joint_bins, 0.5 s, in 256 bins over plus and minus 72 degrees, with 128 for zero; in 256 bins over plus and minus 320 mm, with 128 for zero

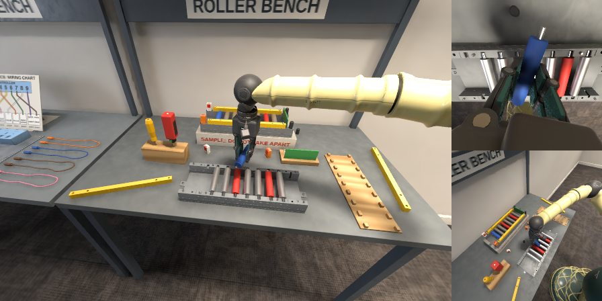R joints 111 21 80 103 109 84 -91, 659 88 130, -1 -1 -100, -18 -98 1, 25. Torso joints 531. Base. Camera 134 22 543, 77 20 -61, 25 -97 0

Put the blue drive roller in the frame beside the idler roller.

125 108 131 126 126 124 118 0 128 128 128 128
